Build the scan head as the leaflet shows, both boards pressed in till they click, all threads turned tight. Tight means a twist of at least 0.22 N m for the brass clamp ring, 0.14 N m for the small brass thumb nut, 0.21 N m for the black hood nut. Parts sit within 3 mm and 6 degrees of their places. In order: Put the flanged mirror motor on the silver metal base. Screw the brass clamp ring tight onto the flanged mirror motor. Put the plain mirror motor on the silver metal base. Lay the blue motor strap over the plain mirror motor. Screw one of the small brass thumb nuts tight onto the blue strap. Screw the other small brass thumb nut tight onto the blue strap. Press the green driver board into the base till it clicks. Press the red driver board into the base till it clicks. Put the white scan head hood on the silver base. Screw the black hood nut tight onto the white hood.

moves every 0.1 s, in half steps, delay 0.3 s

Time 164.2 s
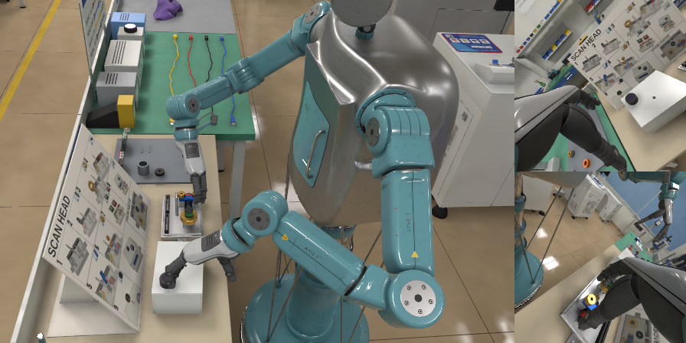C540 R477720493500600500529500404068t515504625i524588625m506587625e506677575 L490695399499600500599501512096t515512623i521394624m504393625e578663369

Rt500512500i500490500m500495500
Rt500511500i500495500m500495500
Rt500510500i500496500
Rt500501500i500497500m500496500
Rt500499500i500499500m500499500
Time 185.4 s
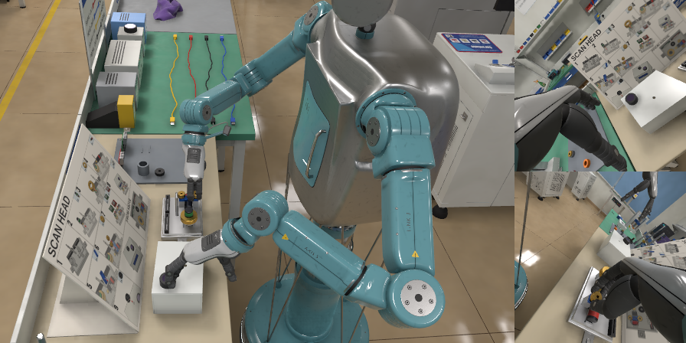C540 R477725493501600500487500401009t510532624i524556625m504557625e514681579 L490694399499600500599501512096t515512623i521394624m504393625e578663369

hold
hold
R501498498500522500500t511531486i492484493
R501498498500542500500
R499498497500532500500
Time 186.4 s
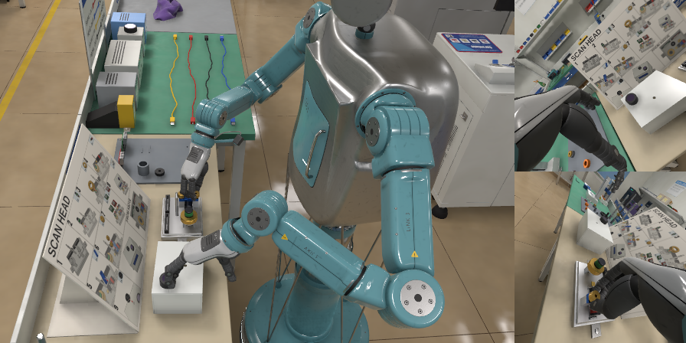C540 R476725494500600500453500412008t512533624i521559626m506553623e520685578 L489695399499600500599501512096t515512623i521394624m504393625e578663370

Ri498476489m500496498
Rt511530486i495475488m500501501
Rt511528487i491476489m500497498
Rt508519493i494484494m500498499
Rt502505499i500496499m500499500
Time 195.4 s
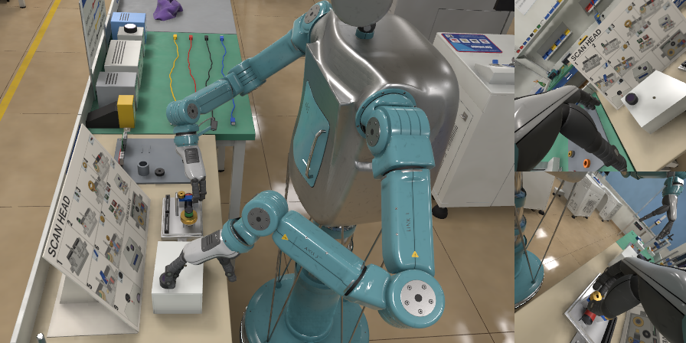C540 R477725494500600500528500404019t515530625i524564625m506564625e507678574 L490695399499600500599501512096t515512623i521394624m504393625e578663370

R500500500i500495500
Ri500495500m500502500
Ri500499500m500499500
Rt501511497i499496498m499494498
R499500502500504500500t502517496i498493497m499491497
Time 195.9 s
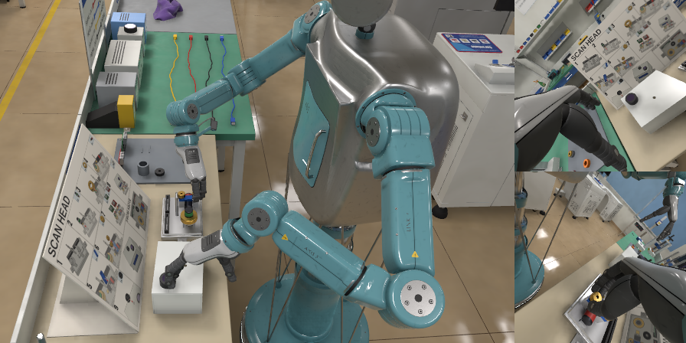C540 R478725493500600500529500404016t515529624i524558626m507562625e507678574 L490695399499600500599501512096t515512623i521394624m504393625e578663370

R499500502500520500500t502517495i498492497m499492497
R500500500500538500500t502519494i498491497m500491496
R498500499500546500500t503522492i498489496m500489495
R498500499500544500500
R498500499499528502500t505524491i498489495m499488494
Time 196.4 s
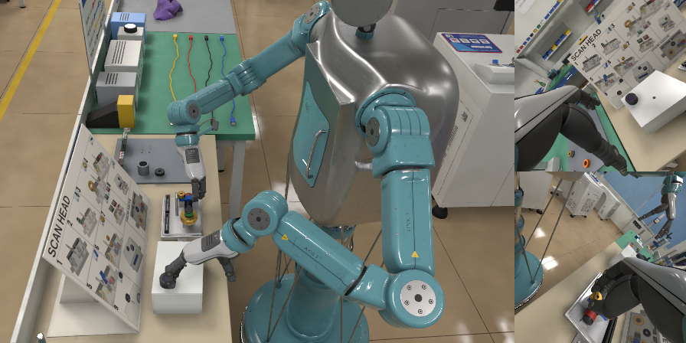C540 R478725494500600500520500402012t514532624i524557625m506560625e509679576 L490695399499600500599501512096t515512623i521394624m504393625e578663370

Rt505527489i497489495m499486493
Rt506530487i497488495m499484492
R496498500t507531486i497488494m499483491
R496498500500502500500
R496498500500516500500
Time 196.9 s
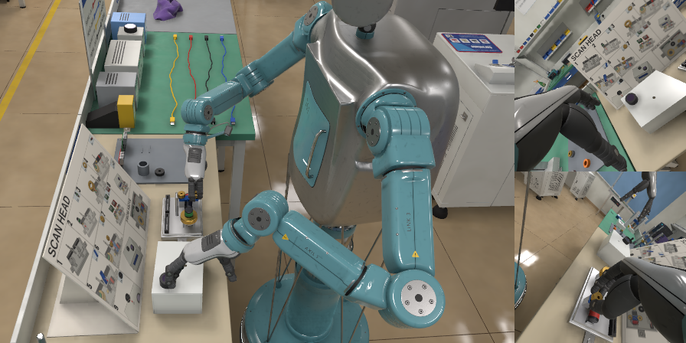C540 R478725493500600500495500400010t513532624i523555624m507560625e513681578 L490694399499600500599501512096t515512623i521394624m504393625e578663370

R494498499502528501500
R493498500502522501500
hold
R493498500499502502500
hold
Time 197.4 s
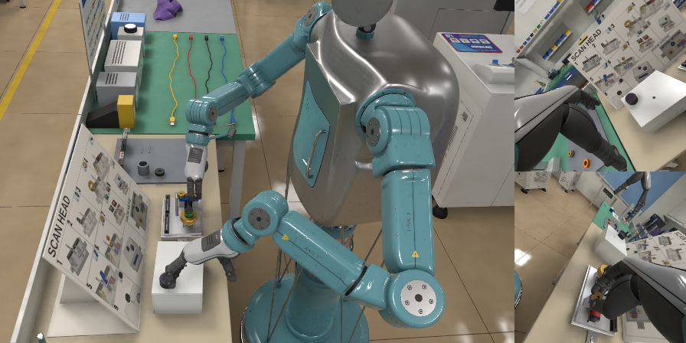C540 R478725493500600500481501402010t512533623i523555624m507561625e515682579 L490694399499600500599501512096t515512623i521394624m504393625e578663370

hold
R489490503t497518492i499493497m498486493
R490482508t495496502i500498500m500497499
R490476508t495488504i500501500m501503501
R493480508502496501500t494487504i500501500m501504501
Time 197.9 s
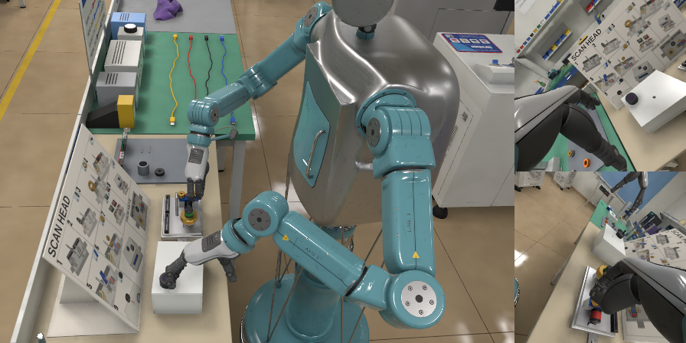C540 R478725492500600500481500402000t524547619i522553623m506558624e516683579 L490695399499600500599501512096t515512623i521394624m504393625e578663369

R495490504502472501500t495490503i500502500m500505501
R501498498500446500500t497489501i501510501m500508500
R501498498500436500500t497490501i501512501m500508500
R503500499501438498500t497492501i501511501
R500508500501460498500t497496501
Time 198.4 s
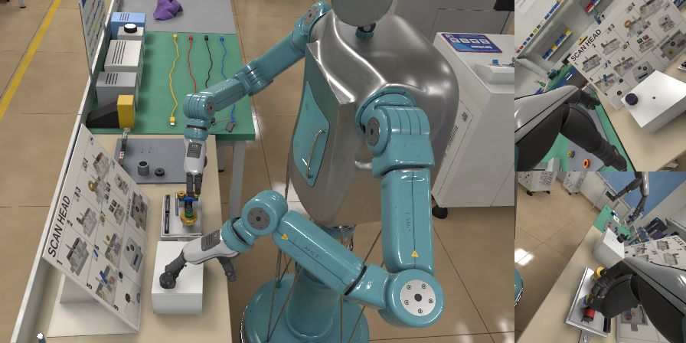C540 R477721494499600500500500400013t519532623i523558624m507564625e511679578 L490695399499600500599501512096t515512623i521394624m504393625e578663370

R500514500
R500518500i500501500
R500518500i500501500
R500512500
hold
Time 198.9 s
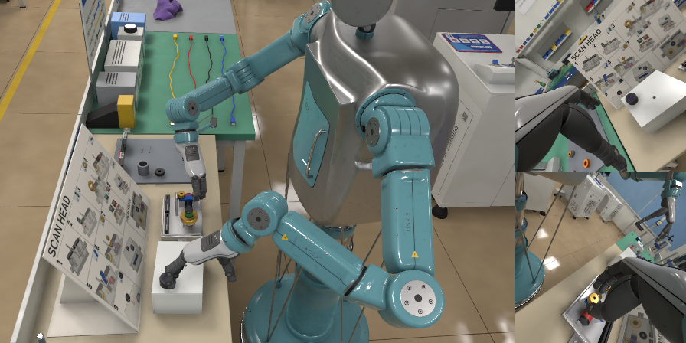C540 R477723493500600500529500404030t515524624i524569625m507569625e506677574 L490695399499600500599501512096t515512623i521394624m504393625e578663370

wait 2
Rt500505500i500496500m499495500
R499500502497500501500
Rt500505500i500496500m500495500
Rt500505500i500496500m500495500
R500498500t500504500i500496500m500495500
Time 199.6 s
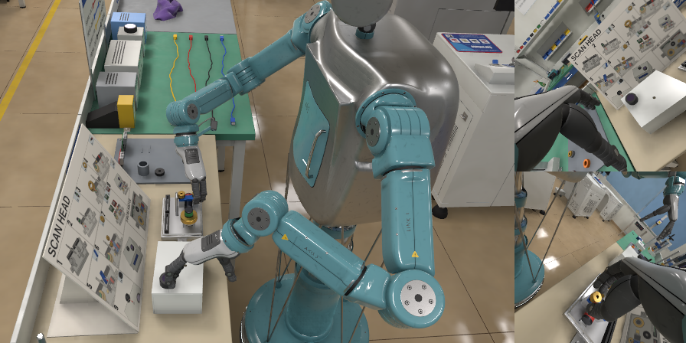C540 R477725493500600500529500404025t515527624i524567625m506567625e507677574 L490695399499600500599501512096t515512623i521394624m504393625e578663370

Rt499500500i500496500m500495500
Rt500499500i500496500m500499500
Ri500495500
Ri500495500m500500499
Rt500502499i500499500m500499499
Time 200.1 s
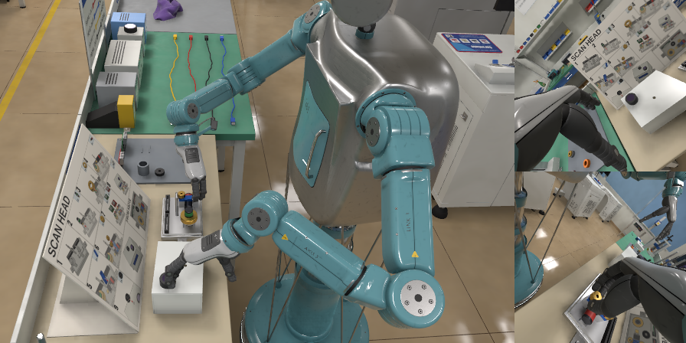C540 R477725494500600499529499404016t515530625i524561625m506561626e507677575 L490695399499600500599501512096t515512623i521394624m504393625e578663370

Rt501518495i498493498m500491497
Rt503528490i497488495m499487494
Rt502524491i497489495m499489495
R500500500500504500500t502526489i497487494m499487493
R498500499500516500500t503530487i497485494m499485493
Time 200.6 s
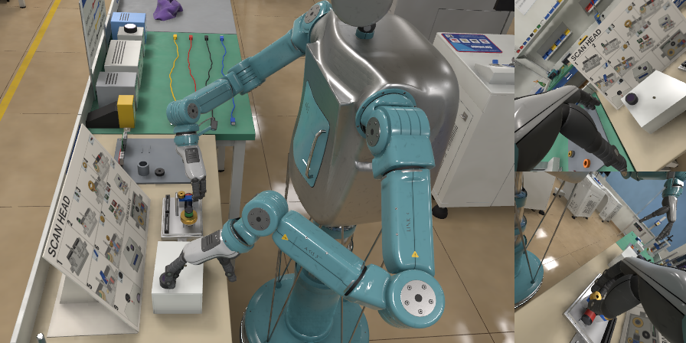C540 R477725494500600499529499404011t516532624i524558626m507560625e507677575 L490694399499600500599501512096t515512623i521394624m504393625e578663370

R498500499500530500500
R498498499500536500500t504532485i497484493m500484492
R498500499500538500500t505535483i496482492m500482491
R497500498500536500500t507539479i496481491m499480489
R496500500500532500500t508541477i496480490m498479488
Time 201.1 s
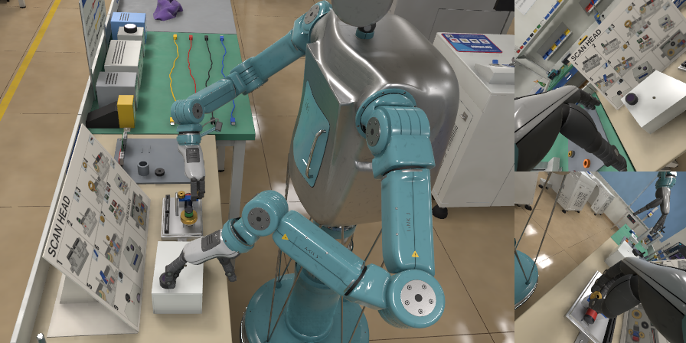C540 R477725494500600500511500401010t514533624i524557625m506560625e510679577 L490694399499600500599501512096t515512623i521394624m504393625e578663370

R496500500499520502500
Ri494482491m499478488
R497498498500502500500
Rt512540478i496480490
R500502500500500500500i501476489m500480489
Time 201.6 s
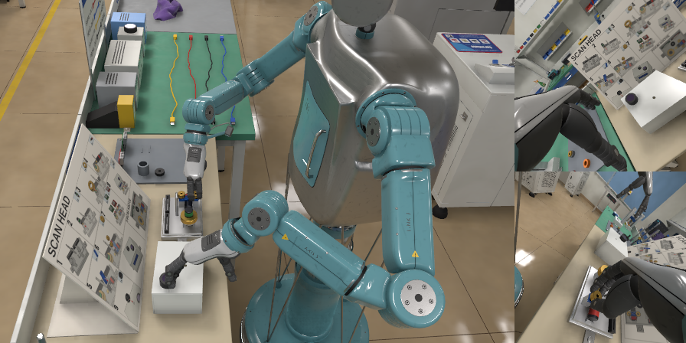C540 R478725494500600499490499401009t510534623i523557625m506560625e514681579 L490694399499600500599501512096t515512623i521394624m504393625e578663370

hold
hold
R510500499
hold
Rt504528488i496484494m497489494
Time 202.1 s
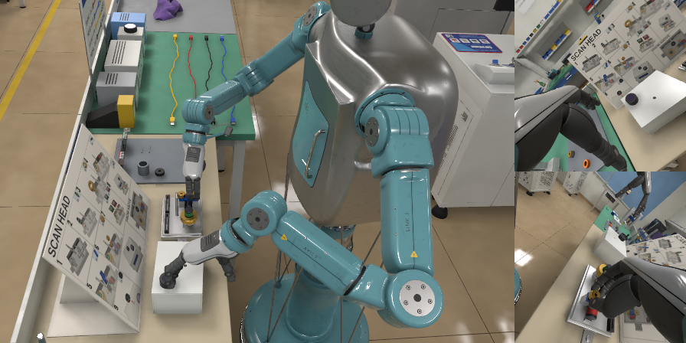C540 R476725494499600499489499401009t515533624i525559625m508556624e514681579 L489695399499600500599501512096t515512623i521394624m504393625e578663369

Rt501507498i499496499m499497499
Rt500499500i500501500m501500500
Rt501499500i500501500m501501500
Rt501499499i500502499m501501499
Rt501499499i500502499m501502499
Rt501495500i500506500m501507500
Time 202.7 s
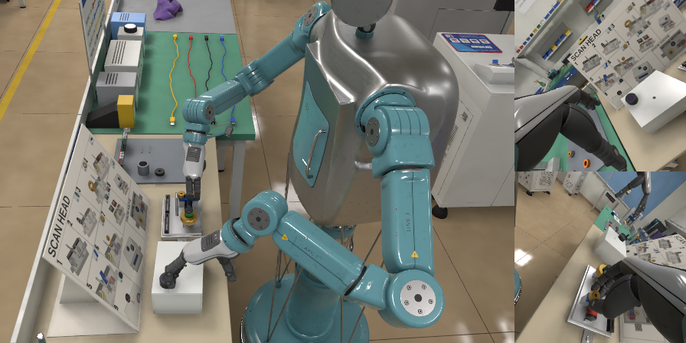C540 R476725494499600499489499401014t515531624i525561626m508558625e514681579 L490695399499600500599501512096t515512623i521394624m504393625e578663370

Ri500505501m499507500
Rt500497501i499503500m498506500
Rt500500501m498502501
hold
Rt500501500m500499500
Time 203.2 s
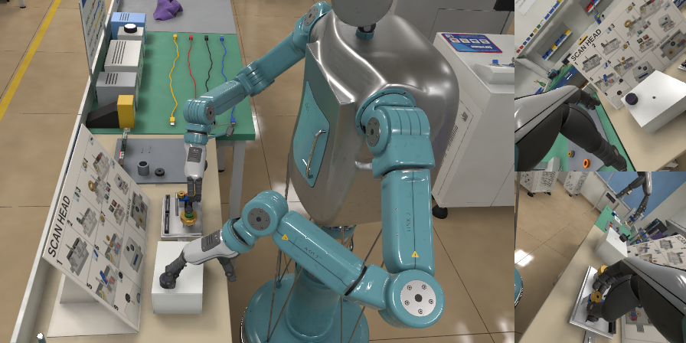C540 R478725494500600499489499401026t515526624i524567626m508567625e514681579 L490695399499600500599501512096t515512623i521394624m504393625e578663370

R500496500
R497482501502500501500m500499500
R496466500
R496462500
R498466499
R500482500
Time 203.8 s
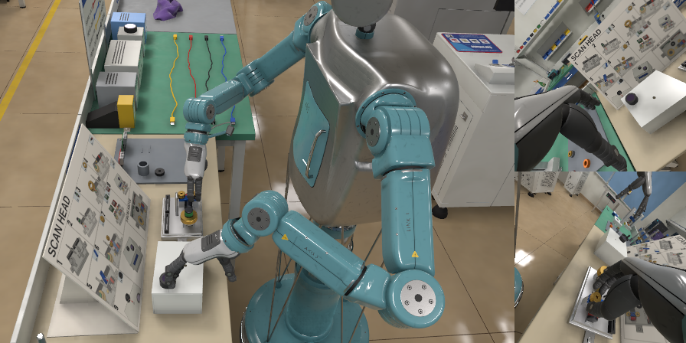C540 R477722494499600500489500401025t515527624i524567625m507567625e513680579 L490695399499600500599501512096t515512623i521394624m504393625e578663370

hold
R499500502
hold
hold
hold
Rt500498500i500503501m500501500
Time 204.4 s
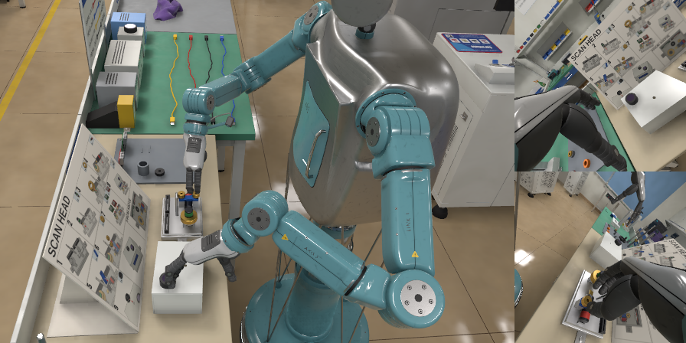C540 R477717494500600500489500401025t515527624i524567625m507566626e511679580 L490695399499600500599501512096t515512623i521394624m504393625e578663370

Rt499488502i500514503m500509501
Rt499475502i499527502m499522502
Rt500467499i497530499m498531501
Rt501473496i497524496m498530498
hold
Rm499508498
hold
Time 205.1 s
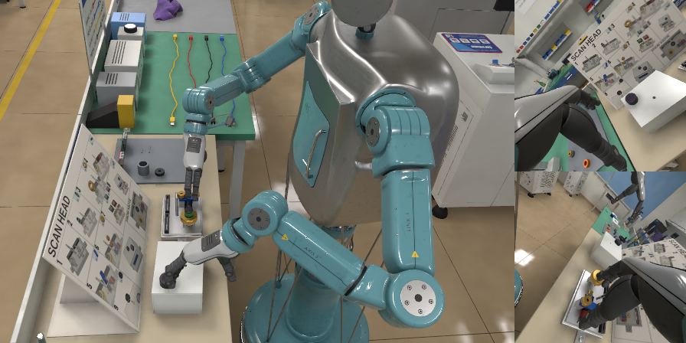C540 R477717494500600500489500401090t515494625i521601626m505598627e511679580 L490695399499600500599501512096t515512623i521394624m504393625e578663370

hold
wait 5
R500488500t500509502i500497501m500496500
R498476503500502500500t500515502i500491501m500491500
R482468517500510500500t500516501i500489501m500487500
R465466535500520500500t500512500i500488500m500487500
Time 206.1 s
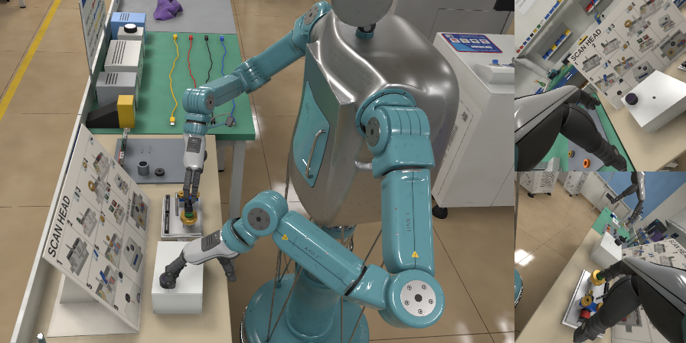C540 R477717494500600500489500401096t515488623i521606624m504606625e511679580 L490695399499600500599501512096t515512623i521394624m504393625e578663370

R444476557500532500500t499510500i500489500m500488500
R428490573500542500500t499513500i500489500m500488500
R421500581500546500500t500514500i500489500m500488500
R421502581500546500500t500511500i500489500m500488500
R421500581500546500500t500509500i500488500m500488500
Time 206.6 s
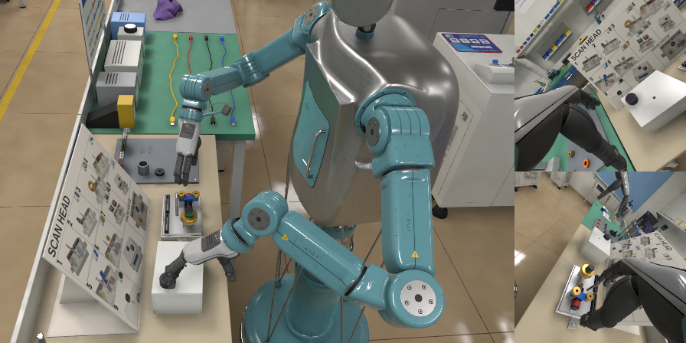C540 R468709503499600500472500404064t515509625i521588626m504587625e511675587 L490695399499600500599501512096t515512623i521394624m504393625e578663370

R421500581500546500500t500502500i500489500m500495500
R421500581500546500500t500503500i500494500m500495500
R423500580500546500500t501504499i500497499m500498500
R421500581502546501500t502518495i500490497m500493498
R421500581502546501500t500503500i500497500m500499500
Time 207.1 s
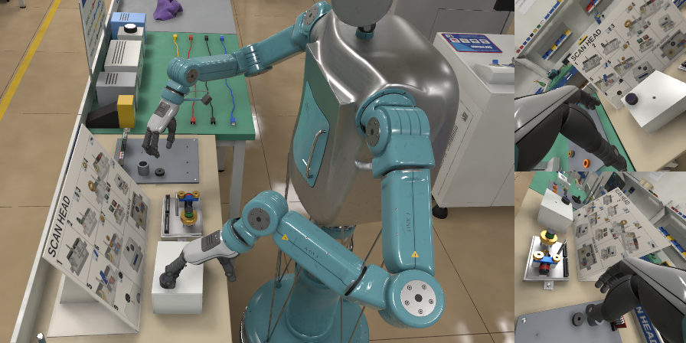C540 R447709525500600500434500425033t515523625i521570626m504572625e513671593 L490695399499600500599501512096t515512623i521394624m504393625e578663369

R421500581502544501500t501511497i500492498m500496499
R422502579502544501500t499492502i500505501m500502501
R430512570501542503500
R441520558501536503500t499491502
R465524535502520501500
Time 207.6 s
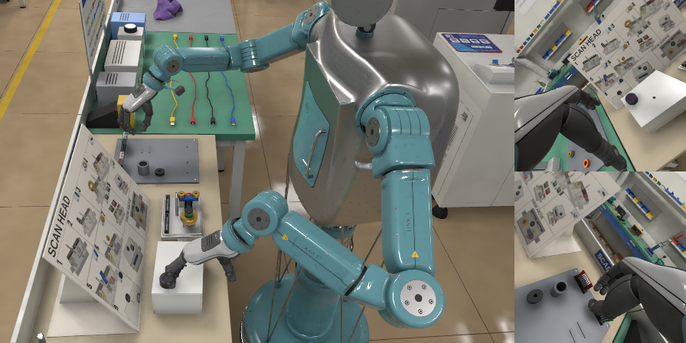C540 R426710546500600500409500458014t516535622i521562624m504566624e509669592 L490694399499600500599501512096t515512623i521394624m504393625e578663370

R487524513
R497516501
R501508498500500500500
hold
hold
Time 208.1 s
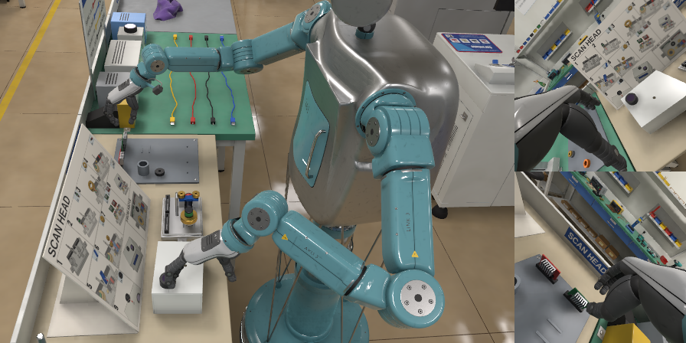C540 R416715557500600500402500478028t515525624i521568625m504568625e507669588 L490695399499600500599501512096t515512623i521394624m504393625e578663370

hold
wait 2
R500508496500506500500
R501518491500512500500
R501534487500514500500
R503546488500514500500
